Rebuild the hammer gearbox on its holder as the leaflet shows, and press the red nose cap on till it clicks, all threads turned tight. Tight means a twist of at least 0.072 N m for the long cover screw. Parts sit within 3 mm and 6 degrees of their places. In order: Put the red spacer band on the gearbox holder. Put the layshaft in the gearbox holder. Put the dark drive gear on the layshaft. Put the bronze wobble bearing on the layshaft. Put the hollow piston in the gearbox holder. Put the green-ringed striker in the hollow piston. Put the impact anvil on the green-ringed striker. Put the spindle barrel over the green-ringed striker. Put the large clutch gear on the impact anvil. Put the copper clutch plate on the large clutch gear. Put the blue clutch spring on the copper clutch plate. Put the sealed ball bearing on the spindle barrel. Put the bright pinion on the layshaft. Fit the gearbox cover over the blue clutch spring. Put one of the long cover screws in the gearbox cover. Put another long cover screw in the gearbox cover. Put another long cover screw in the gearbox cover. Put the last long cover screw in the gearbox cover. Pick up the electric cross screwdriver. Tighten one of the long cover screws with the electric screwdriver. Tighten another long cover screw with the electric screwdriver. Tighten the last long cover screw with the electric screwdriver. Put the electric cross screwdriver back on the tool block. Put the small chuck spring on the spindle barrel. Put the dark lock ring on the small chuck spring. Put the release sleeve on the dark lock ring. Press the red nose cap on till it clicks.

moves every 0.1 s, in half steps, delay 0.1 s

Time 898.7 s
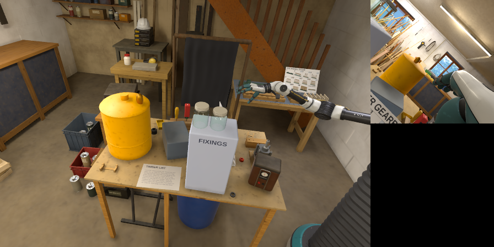C535 R605654553435575508424435490096t515488623i521606624m504606625r488607622l472601604e724653517

hold
hold
B499499501
B498498502
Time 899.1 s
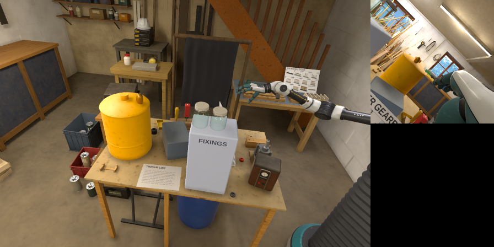C535 R605654553435575508424435490096t515488623i521606624m504606625r488607622l472601604e724653517

B498496502
B497495503
B496494504
B495492505
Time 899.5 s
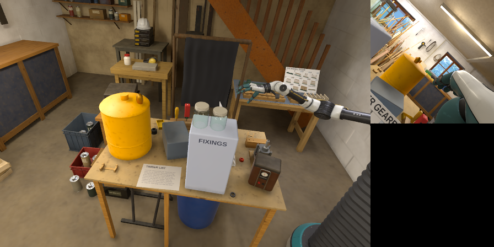C535 R604655553435575508424435489096t515488623i521606624m504606625r488607622l472601604e724653519

B494491505
B493490506
B492488507
B491487508
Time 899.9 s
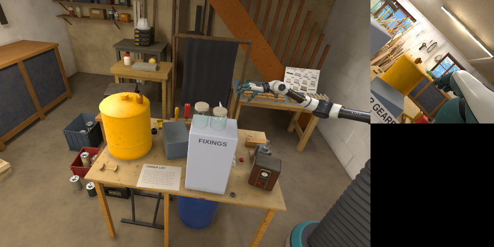C535 R603655555434575507425435488096t515488623i521606624m504606625r488607622l472601604e723653522

B491486509
B490485510
B489483510
B489483511
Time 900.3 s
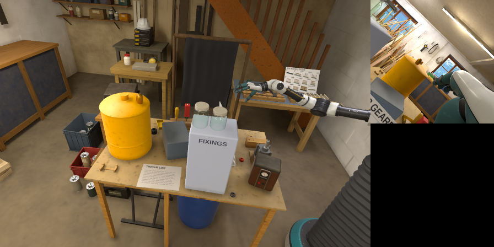C535 R601655557434575505425435486096t515488623i521606624m504606625r488607622l472601604e722653527

B488481512
B487480512
B486479513
B486478514
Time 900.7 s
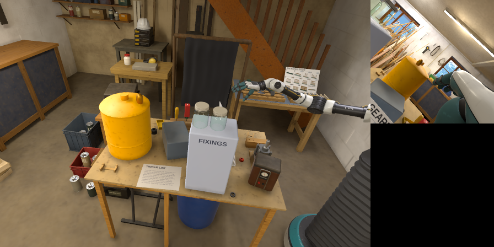C535 R598655559434575503426435483096t515488623i521606624m504606625r488607622l472601604e720653534

B485477515
B484476515
B484475515
B483474516
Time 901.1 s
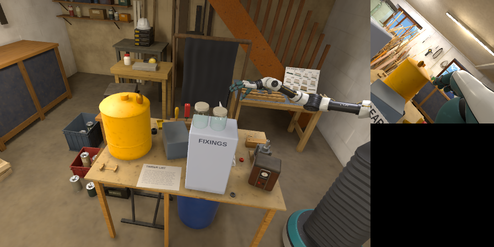C535 R595655562434575500426435480096t515488623i521606624m504606625r488607622l472601604e718653542

B483473517
B482472518
B481471518
B481470518
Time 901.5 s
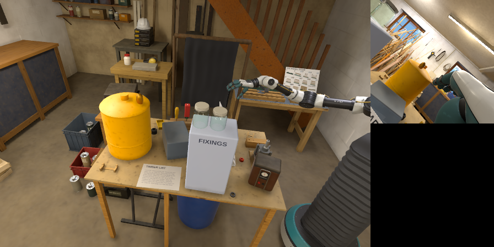C535 R590655565434575496428435476096t515488623i521606624m504606625r488607622l472601604e715653551

B481470519
B480469520
B479468520
B479467520
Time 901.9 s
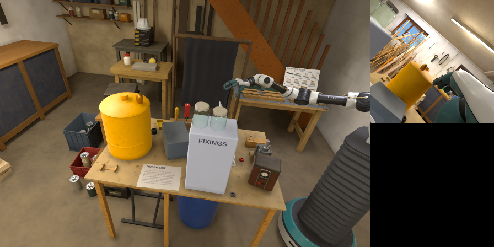C535 R585654569435575492429435472096t515488623i521606624m504606625r488607622l472601604e710653562

B478467521
B478466521
B478465521
B478465522
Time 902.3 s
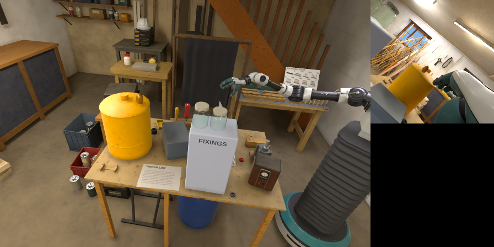C535 R580654572435575488431435467096t515488623i521606624m504606625r488607622l472601604e705653573

B477464522
B477464522
B477464523
B477464523
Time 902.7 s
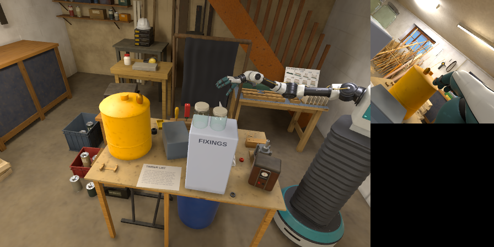C535 R573654576436575484433435463096t515488623i521606624m504606625r488607622l472601604e698653585

B476463522
B476463523
B477463523
B476462524
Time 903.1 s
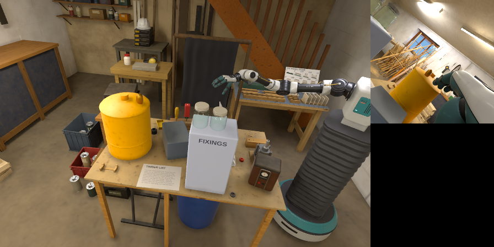C535 R567654579437575480436435458096t515488623i521606624m504606625r488607622l472601604e691653596

B476463523
B476463523
B476462523
B476463523
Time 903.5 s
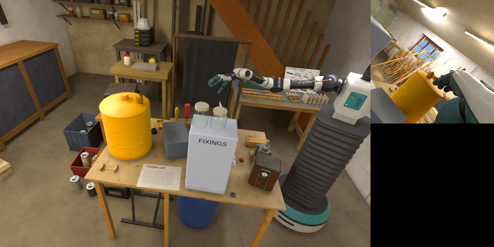C535 R560654581439575475439435454096t515488623i521606624m504606625r488607622l472601604e682653607

B476463523
B476463523
B477463523
B477463523
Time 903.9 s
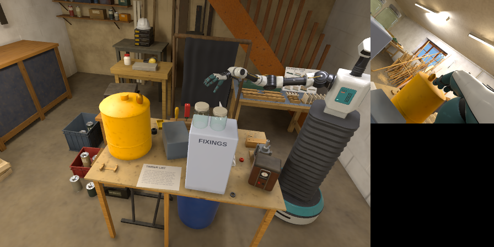C535 R553654583441575471442435450096t515488623i521606624m504606625r488607622l472601604e673653618

B477463523
B477464523
B477464523
B477464522
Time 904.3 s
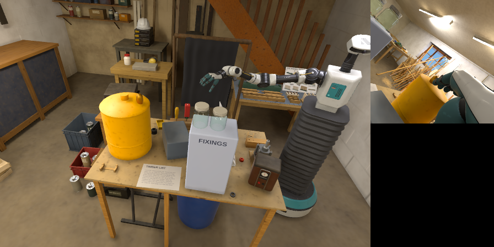C535 R545655584443575467446435446096t515488623i521606624m504606625r488607622l472601604e663653627

B477465522
B477465522
B478466521
R506496499 B479467520
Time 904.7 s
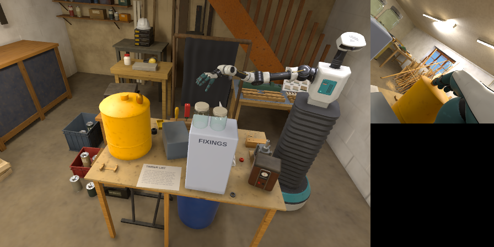C535 R539654585445575463450435443096t515488623i521606624m504606625r488607622l472601604e653653636

B479468520
B479468520
B480469519
B481469519
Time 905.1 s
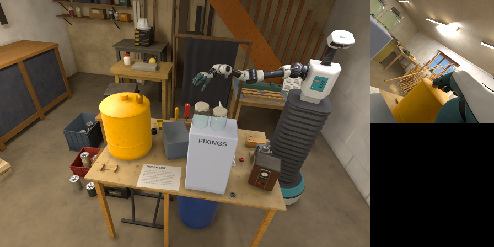C535 R532654586447575460453435440096t515488623i521606624m504606625r488607622l472601604e644653643

B481470519
B481471518
B482472517
B483473517
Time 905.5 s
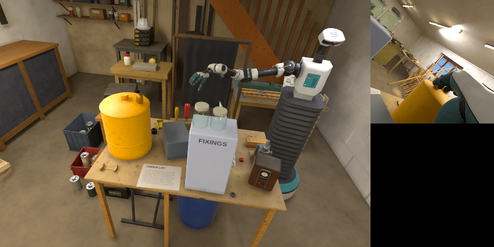C535 R526655586450575457457435437096t515488623i521606624m504606625r488607622l472601604e634653649

B483474516
B484476515
B484476515
B485477515
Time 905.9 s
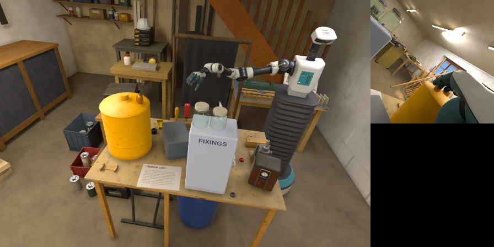C535 R521654585452575455460435435096t515488623i521606624m504606625r488607622l472601604e626653654

B486478514
B487479513
B487480512
B488481512
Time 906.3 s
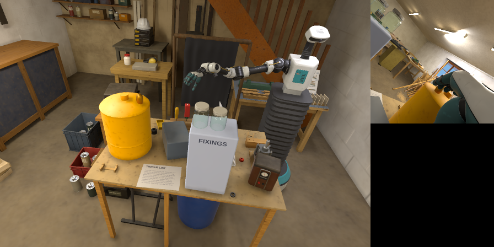C535 R517654585454575453463435434096t515488623i521606624m504606625r488607622l472601604e618653658

B488483511
B489484510
B490485509
B491486509
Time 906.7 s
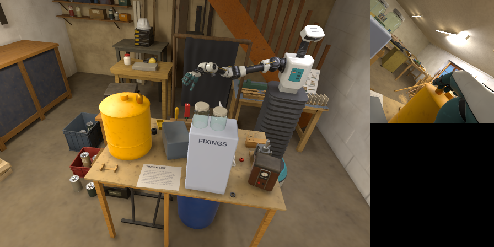C535 R514654585455575451465435432096t515488623i521606624m504606625r488607622l472601604e612653661

B492487508
B493489507
B493490506
B494491506
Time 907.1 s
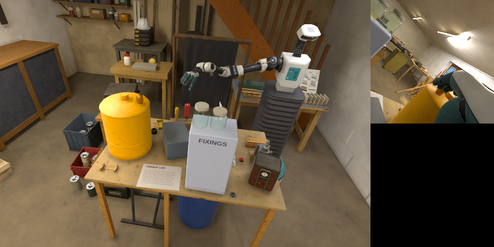C535 R511655584457575450466435432096t515488623i521606624m504606625r488607622l472601604e608653663

B495492505
B496494504
B497495503
B498497502
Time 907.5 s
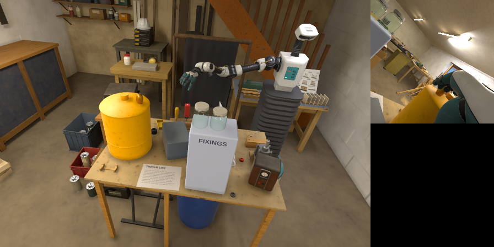C535 R510655584457575450467435431096t515488623i521606624m504606625r488607622l472601604e605653664

B499498501
hold
hold
hold
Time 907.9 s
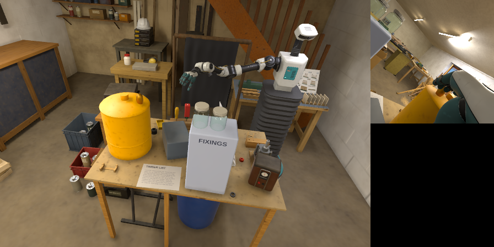C535 R510654584457575450467435431096t515488623i521606624m504606625r488607622l472601604e604653665

R508506505501506495500t500515501i500490501m500489500r500490500l500490505
R509516511503514489500t500516501i500488501m500487500r500488500l500489505
R510526517507522484500t500514500i501487500m500487500r500489499l500495502
R511532519508528481500t500505500i501495500m500495500r500490500l500498501
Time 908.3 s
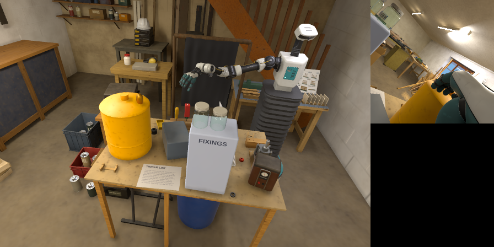C535 R510657585458578454460438432078t515502624i521595625m504595625r488596622l473591609e605654666

R511536519507530480500t500503500i500494500m500495500r500495500
R511536519507530480500t500504500i500498500m500499500r500496500
R510536520508530479500t500508500i500496500m500499500r500498500
R510536520508532479500t499500500i500499500m500497500
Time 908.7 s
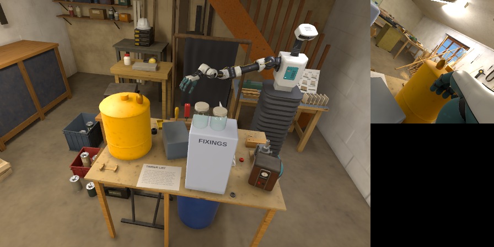C535 R511666589462586467438450440067t515507624i521589625m504590625r488589622l473590609e605658669

R508536521508532479500t500498500i500499500
R510538520508530479500
R508538521508530479500
R508538521508530479500
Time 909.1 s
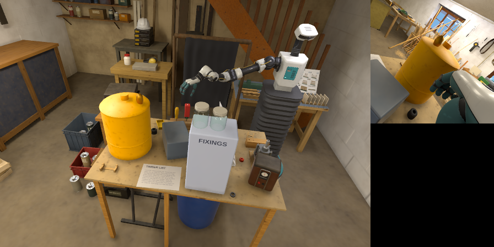C535 R513675594470593480419464454066t515507624i521587625m504588625r488588622l473590609e607662664

R508538521508530479500
R508538521508530479500
R509538523508530479500
R508536521508530479500
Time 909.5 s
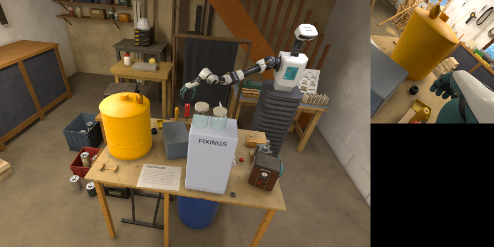C535 R514684599482598490406480471066t515507624i521587625m504588625r488588622l473590609e609664656

R506536522508530479500
R508536521507528480500
R509530518507524484500
R508520514506518487500
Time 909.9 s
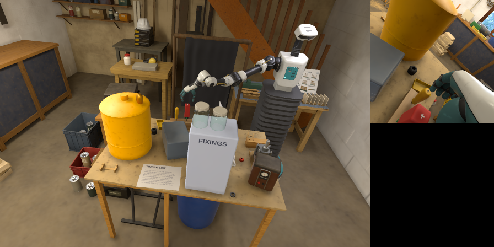C535 R515692603496600498400496491066t515507624i521587625m504588625r488588622l473590609e611661645

R508508509503510493500
hold
hold
hold
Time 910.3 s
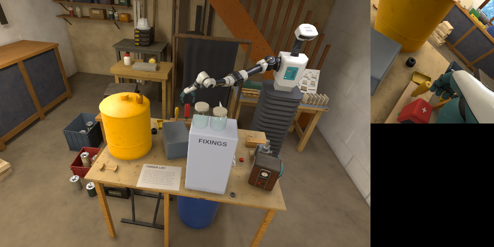C535 R515695604500600500400500497066t515507624i521587625m504588625r488588622l473590609e612657640

hold
R505516504
R505536504501498502500
R505548504
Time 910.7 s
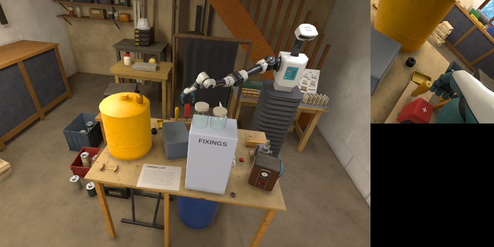C535 R515697604500600500400500497066t515507624i521587625m504587625r488588622l473590609e612658640

R505546504
R505542504
R507538503
R507532503
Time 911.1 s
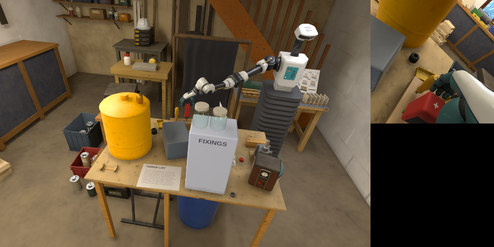C535 R515708604500600500400500497066t515507624i521587625m504587625r488588622l473590609e614660640

R508528505
R508516505
hold
hold
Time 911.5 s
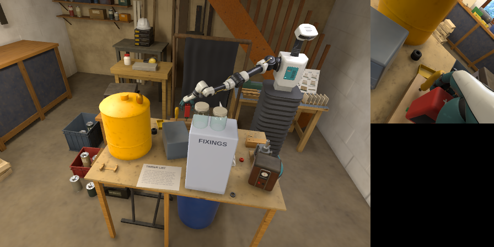C535 R515713605500600500400500497066t515507624i521587625m504587625r488588622l473590609e614659638

hold
R508494502
Rt500506500i500494500m500495500r500495500l500496500
hold
R508494505i500495500m500495500r500495500l500496500
